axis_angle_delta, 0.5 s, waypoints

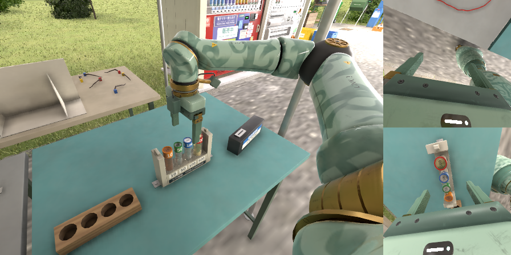R 471 -325 179, 1 1 -100, -99 11 -1, 90. L 337 460 323, 0 0 -100, 0 -100 0, 110. Base. Head -44 38. Camera 166 -60 499, 57 -55 -61, -69 -72 0

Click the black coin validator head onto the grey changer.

right position: -4.6 -19.6 -4.2; rotation: -0.06 0.01 1.00 7.4
left position: 0.0 0.0 0.0
base: 0.0 0.0 0.0
head: 0.1 0.0
